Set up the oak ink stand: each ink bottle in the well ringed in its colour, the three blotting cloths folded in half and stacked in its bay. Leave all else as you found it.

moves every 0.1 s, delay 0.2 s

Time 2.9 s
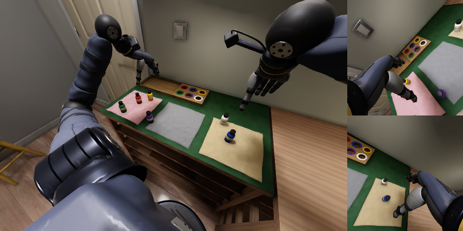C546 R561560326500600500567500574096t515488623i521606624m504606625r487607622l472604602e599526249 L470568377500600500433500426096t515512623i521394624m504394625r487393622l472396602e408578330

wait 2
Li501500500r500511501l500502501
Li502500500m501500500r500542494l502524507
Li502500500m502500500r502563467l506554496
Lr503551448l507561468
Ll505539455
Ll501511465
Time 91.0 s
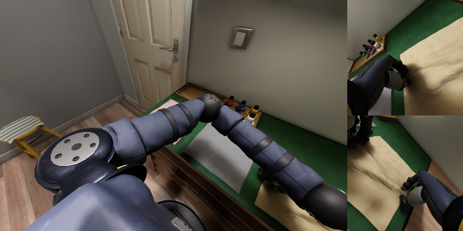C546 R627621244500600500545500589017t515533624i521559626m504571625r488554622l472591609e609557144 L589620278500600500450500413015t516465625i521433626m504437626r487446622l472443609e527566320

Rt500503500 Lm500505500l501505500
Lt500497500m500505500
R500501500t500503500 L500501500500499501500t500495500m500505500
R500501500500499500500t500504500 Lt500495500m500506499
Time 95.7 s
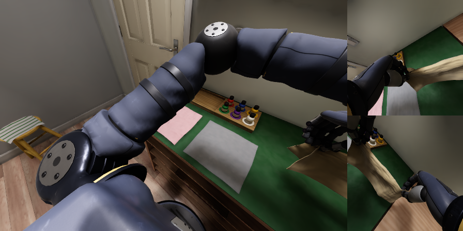C546 R634569252500600500542500591002t514546623i520558625m504567624r488560622l472576609e617551156 L595569286500600500452500413000t517453623i521438625m504446626r487447622l473445610e521522317

Rl500499500
hold
Rl500499500
hold
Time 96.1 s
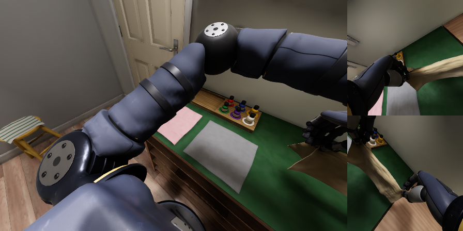C546 R634569252500600500542500591002t514546623i520558625m504567624r488560622l472575609e617551156 L596569286500600500452500413000t517453623i521438625m504446626r487447622l473445610e521522317

Rl500499500
Rl500499500
hold
Rl500499500
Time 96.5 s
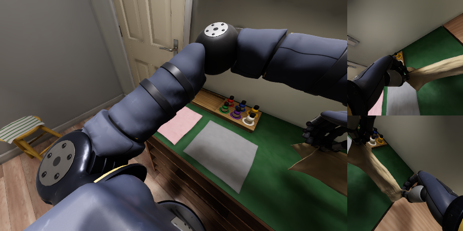C546 R634569252500600500542500591002t514546623i520558625m504567624r488560622l472574609e617551156 L596569286500600500452500413000t517453623i521438625m504446626r487447622l473445610e521522317

hold
Rl500499500
hold
hold
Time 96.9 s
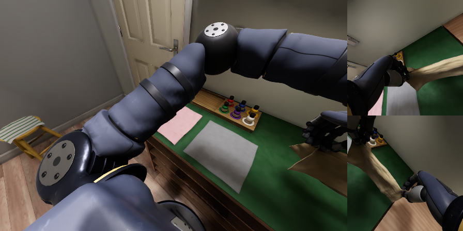C546 R634569252500600500542500591002t514546623i520558625m504567624r488560622l472573609e617551156 L596569286500600500452500413000t517453623i521438625m504446626r487447622l473445610e521522317

Rl500499500
hold
hold
Rl501499500
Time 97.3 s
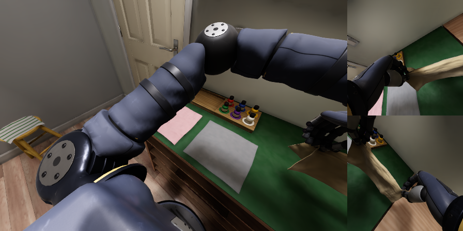C546 R635569252500600500542500591002t514546623i520558625m504567624r488560622l472572609e617551156 L596569286500600500452500413000t517453623i521438625m504446626r487447622l473445610e521522317

hold
hold
hold
hold
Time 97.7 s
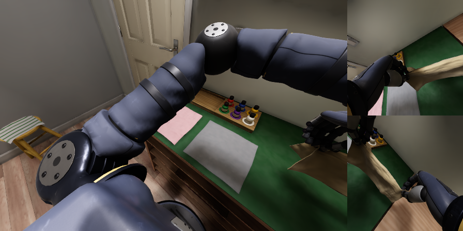C546 R634569252500600500542500591002t514546623i520558625m504567624r488560622l473571609e617551156 L596569286500600500452500413000t517453623i521438625m504446626r487447622l473445610e521522317

hold
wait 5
B500500505
B500500519
R499500501 L499500501 B500500537
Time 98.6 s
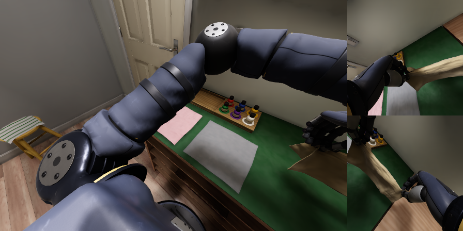C546 R634569252500600500542500591002t514546623i520558625m504567624r488560622l473571609e617551156 L596569286500600500452500413000t517453623i521438625m504446626r487447622l473445610e521522317

R499500503 B500500552
B500500560
R499499502 L499500502 B500500562
B500500556
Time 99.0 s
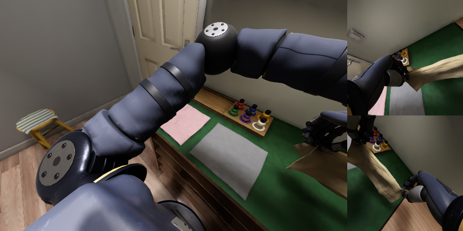C546 R634569252500600500542500591002t514546623i520558625m504567624r488560622l473571609e617551157 L595569286500600500452500413000t517453623i521438625m504446626r487447622l473445610e521522317

B500500545
B500500530
R500500498 B500500513
R501500497 L501500497
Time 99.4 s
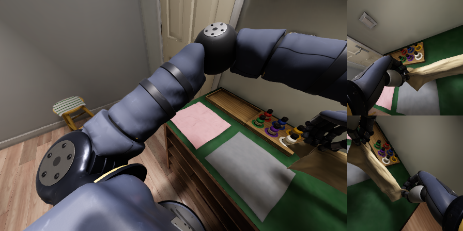C546 R634569253500600500542501591002t514546623i520558625m504567624r488560622l473571609e617551157 L595569287500600500452500413000t517453623i521438625m504446626r487447622l473445610e521522317

hold
R500500499 L500499499
hold
hold
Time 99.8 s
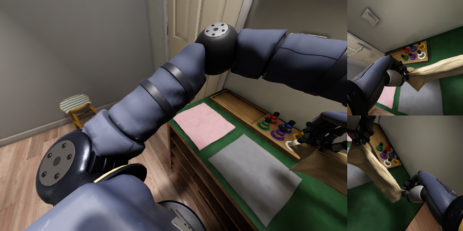C546 R635569252500600500542500591002t514546623i520559625m504567624r488560622l473571609e617551157 L596569286500600500451500413000t517453623i521438625m504446626r487447622l473445610e521522317

hold
hold
hold
hold
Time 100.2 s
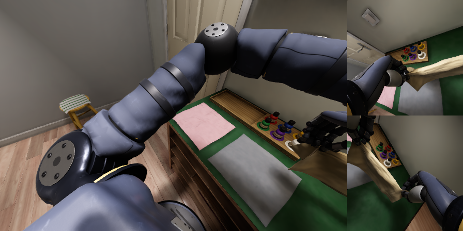C546 R634569252500600500542500591002t514546623i520559625m504567624r488560622l473571609e617551156 L596569286500600500452500413000t517453623i521438625m504446626r487447622l473445610e521522317

hold
hold
hold
hold
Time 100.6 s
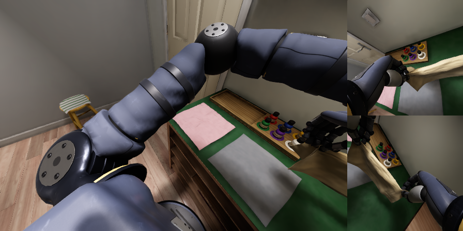C546 R634569252500600500542500591002t514546623i520559625m504567624r488560622l473571609e617551156 L596569286500600500452500413000t517453623i521438625m504446626r487447622l473445610e521522317

hold
hold
hold
R497500509501501499500 L498500510500501500500
R493500520501502499500 L495500522501502499500
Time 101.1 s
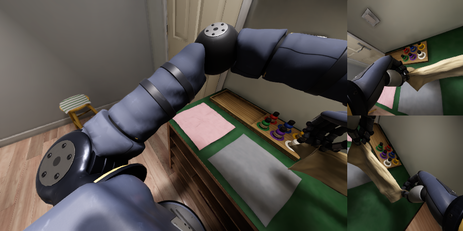C546 R634569252500600500542500591002t514546623i520559625m504567624r488560622l473571609e617551156 L596569286500600500452500413000t517453623i521438625m504446626r487447622l473445610e521522317

R490500533501503499500 L493501536501503498500
R487501541501504498500 L491501546502504498500
R486501545502505497500 L490501550502504498500
R485501546503505497500 L490501550502504497500e468504528
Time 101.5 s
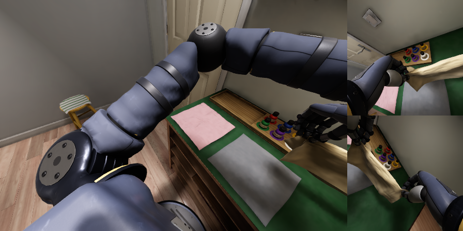C546 R632569260501600501545498589002t514546623i520558625m504567624r488560622l473571609e620551163 L594569295501600501449502414000t517453623i521438625m504446626r487447622l473445610e516523323

R485500546503504498500 L490501550502504497500e467504526
R485500546502504498500 L489500551503504498500
R486501546502505497500 L490501551503504498500
R485501546503505497500 L490501551502504497500
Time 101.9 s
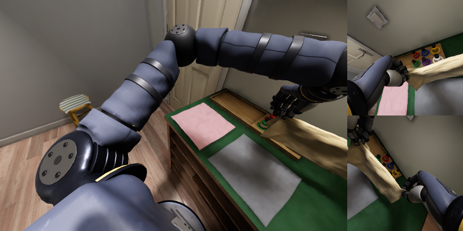C546 R626570281505600504551494586002t514546623i520559625m504567624r488560622l473571609e625549182 L590570317505600504444506417000t517453623i521438625m504446626r487447622l473445610e503525336

R485501545503505497500 L490501551502505497500
R485500545502504497500e494492546 L490501551502505498500e471509514
R486500546502504498500 L490501551502504498500e473507511
R486500546503505498500 L490500550503504497500
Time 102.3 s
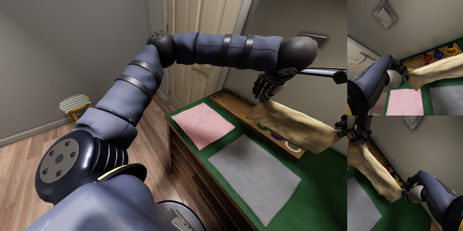C546 R620570301509599507557489582002t514546623i520559625m504567624r488560622l473571609e626547203 L586570340509599507439511422000t517453623i521438625m504446626r487447622l473445610e489530344

R485501546503505497500 L490501550503504497500
R485501546503504497500 L490501551502504497500
R486501545503504497500 L490500551502504497500
R486501545503505497500 L490501550503504497500e485507504
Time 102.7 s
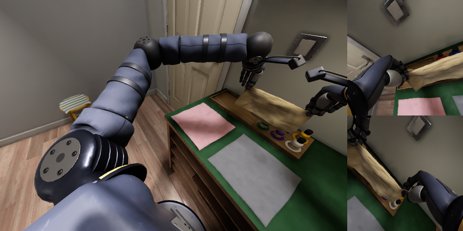C546 R614570322513599509562485577002t514546623i520559625m504567624r488560622l473571609e621544224 L582571363513599510434516427000t517453623i521438625m504446626r487447622l473445610e479534349

R488502546503505497500 L491502550503504497500
R491503546503504496500 L494503550503504496500
R501507544505502493500 L504507548505503493500
R512511541507501489500 L514512545508502490500
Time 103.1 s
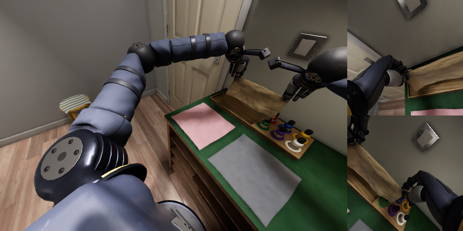C546 R608571342518598512566479572002t514546623i520559625m504567624r488560622l473571609e610543243 L578571385518598512430521432000t517453623i521438625m504446626r487447622l473445610e473539351

R524516534508499487500 L525516537509501487500
R532519528509498485500 L531518529510501486500
R535521523509498485500 L533520524510500486500e527521495
R532523520508497486500e494513507 L532521521509500486500
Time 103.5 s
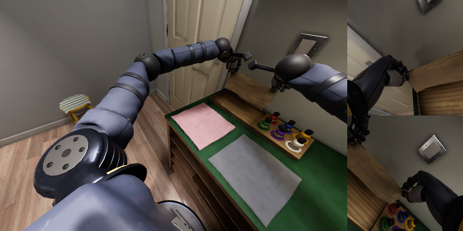C546 R612575361532593519563464569002t514546623i521559625m504567624r488560622l473571609e600546255 L584576405532593520432537437000t517453623i521438625m504446626r487447622l473445610e477547351

R524526514506498490500e494510506 L523525514506500490500
R515528507503499495500e495508504 L513528507503500495500
R506529501501499498500e498509502 L505527502
R499527496e502510500 L498526498
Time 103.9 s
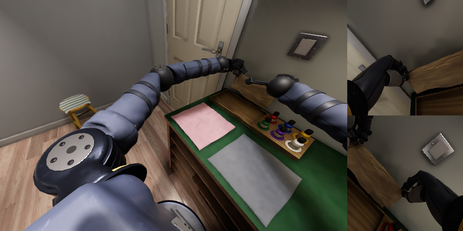C546 R625585370548582530552445565002t514546623i521559625m504567624r488560622l473571609e596551259 L597585415548582530440556443000t517453623i521438625m504446626r487447622l473445610e488556349

R491525492499499500500 L490525493500499500500
R485522489498499501500 L484522490499499501500
R481522487498498501500 L480521488499500502500
R480522486498498501500 L480521487499500502500
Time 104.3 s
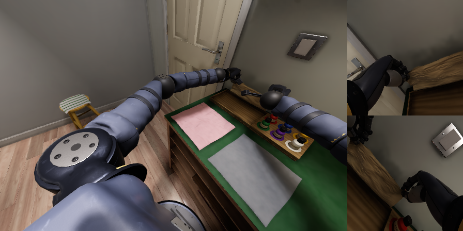C546 R625597370549581531550444566002t514546623i521559625m504567624r488560622l473571609e596556259 L596597414549582531440557444000t517453623i521438625m504446626r487447622l473445610e487565348

R481522486497498502500 L480522486499500502500
R481521487497498502500 L480522487499500502500
R481520488498499501500 L480520488498500502500
R483518488498499501500 L482517488
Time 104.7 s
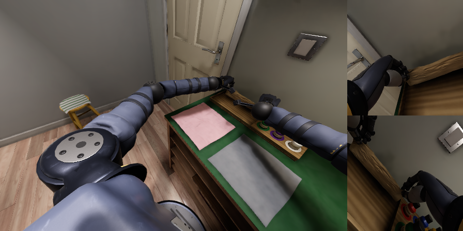C546 R616607364547583530549447569002t514546623i521559625m504567624r488560622l473571609e600558256 L588607408547583530439555443000t517453623i521438625m504446626r487447622l473445610e476572350

R485514489 L485513490
R488509491 L487510491
R489507493 L488508493
R490506494 L490507494
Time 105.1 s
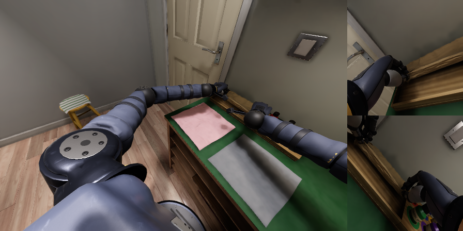C546 R609614359545585529549450571002t514546623i521559625m504567624r488560622l473571609e601561254 L580614403545584529438553442000t517453623i521438625m504446626r487447622l473445610e467578350

R494504496 L494503497
hold
hold
hold
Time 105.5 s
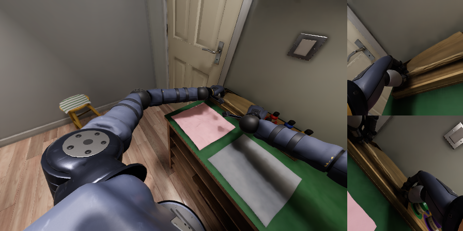C546 R605617357545585529549450571002t514546623i521559625m504567624r488560622l473571609e601562254 L576617401545584529438553442000t517453623i521438625m504446626r487447622l473445610e463580350

hold
hold
R500499500
R500498499t502505497i500494498m500498500l500498500 L500498500t499495497i500504499m500503498r500498500l500498500
R498496498t501494500i500499499m500496501r500501500l500495500 L498496498t498506500i500502500m500497499r500494500l500494500
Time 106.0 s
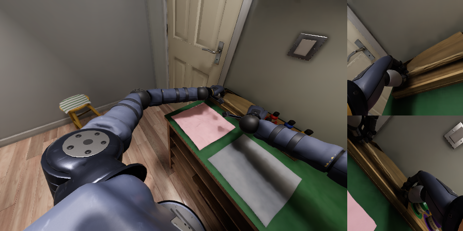C546 R605617357545585529549450571002t514546623i521559625m504567624r488560622l473571609e601562254 L576617401545585529438553442000t517453623i521438625m504446626r487447622l473445610e462580350

R495493496t501487501i500502500m500495501r500502500l500494500 L495493496t498514501i500501500m500493499r500492500
R490489493t501486502m500496501l500495500 L490489493t498515502m500492500r500493500l500494500
R485486491i500503501 L486486490l500495500
R484482490t500496501e504492496 L484482489t500504500m500498500
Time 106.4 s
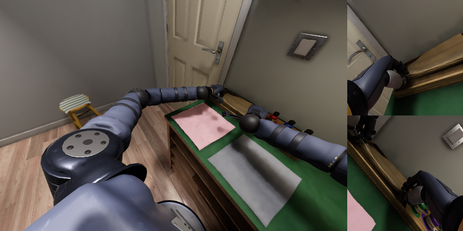C546 R603615355545585529549450571008t515538623i521559625m504563625r488561622l473566609e602561254 L574615400545585529438553442006t516461624i521439625m504442625r487441622l473440610e461579350

R484479490 L485480490
R488480492 L489479492
R492483495 L492482494
R496489498 L496489498
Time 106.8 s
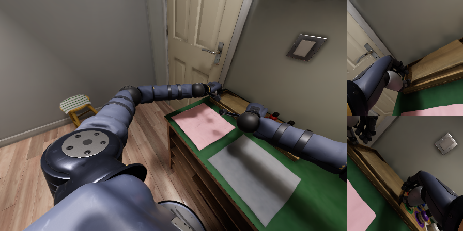C546 R596607351545585529549450571015t515532625i521561626m504562625r488562622l473564609e603558253 L568608396545584529438553442014t515468624i521439625m504438625r487438622l473436610e453576350

hold
hold
hold
R500501489499500502500t500496500i500504500m500504500r500504500l500504500 L500501489499500502500t500505500i500494500m500495500r500495500l500495500e500494502
